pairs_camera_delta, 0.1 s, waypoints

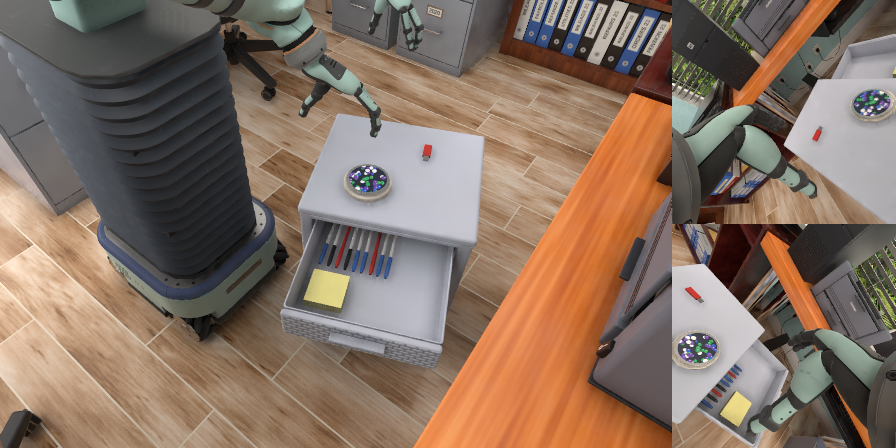R 5 -163 727, -6 68 73, 96 24 -15, 81, tips 13 -20 98, 18 97 99, 3 98 100. L 112 -376 917, -1 65 76, -79 -47 39, 81, tips 13 10 103, 18 -89 104, 3 -90 105. Camera 1260, 0 -65 -76

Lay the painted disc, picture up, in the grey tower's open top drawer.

R: position x=+27 y=-24 z=+39 rotation rx=-0.5 ry=-3.8 rz=-4.2 thumb thumb_x=+0 thumb_y=+2 thumb_z=+1 index index_x=+0 index_y=+0 index_z=+0 middle middle_x=+0 middle_y=-1 middle_z=+0 | L: position x=+26 y=-7 z=+3 rotation rx=+0.0 ry=+0.2 rz=-0.3
